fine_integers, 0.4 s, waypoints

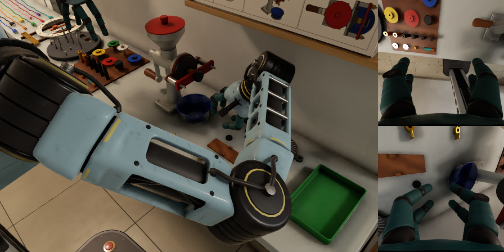R 487 -195 65, 5 56 -83, 8 82 56, 31, tips 19 -24 131, 19 23 131, -19 23 131, -19 -23 131. L 417 253 223, 0 0 -100, 0 -100 0, 112, tips 19 66 131, 19 -66 131, -19 -66 131, -19 66 131. Base. Camera -2 -539 595, 52 51 -69, 64 -76 -8
48654,-19497,6485,1495,29742,9092,3073,1872,-2362,13109,1857,2331,13135,-1857,2345,13130,-1857,-2312,13126,41722,25260,22278,31399,10,-43,11170,1858,6610,13104,1857,-6607,13105,-1857,-6607,13105,-1857,6613,13102,0,0,0

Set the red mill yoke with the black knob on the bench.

48628,-17026,10963,1385,26443,15978,3058,1871,-2372,13112,1857,2296,13155,-1857,2351,13151,-1857,-2345,13134,41696,25252,22286,31408,10,-23,11170,1858,6610,13105,1857,-6607,13105,-1857,-6607,13105,-1857,6613,13102,3,11,-2
